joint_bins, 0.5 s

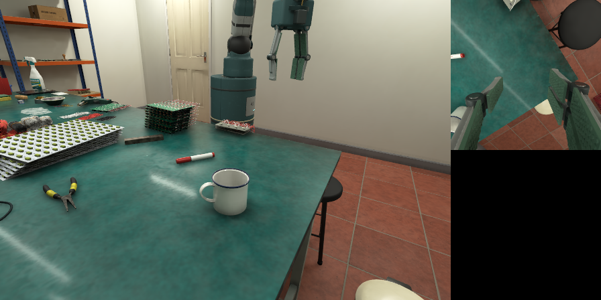R joints 48 19 131 1 90 -10, 507 -518 283, 0 1 -100, 61 79 1, 82. Torso joints 183. Camera 776 -1317 346, -49 78 -39, 84 54 2

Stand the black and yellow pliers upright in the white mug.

150 142 127 128 129 179 83 128
